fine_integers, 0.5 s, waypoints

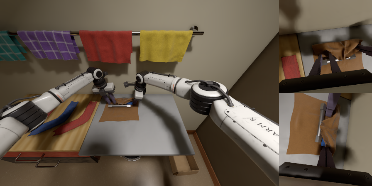R 630 37 782, 19 21 -96, 98 0 19, 2. L 619 205 792, 10 -14 -99, 0 -99 14, 29. Base. Head 0 42. Camera 154 0 1300, 74 0 -67, 0 -100 0
63044,3732,78219,-21628,-22134,-4519,184,61945,20488,79164,29987,74,1535,2900,0,0,0,16,7329

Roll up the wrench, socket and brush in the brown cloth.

63031,3749,78233,-21636,-22136,-4531,0,62063,20412,78598,29989,72,1533,2200,-3,2,-1,8,7327
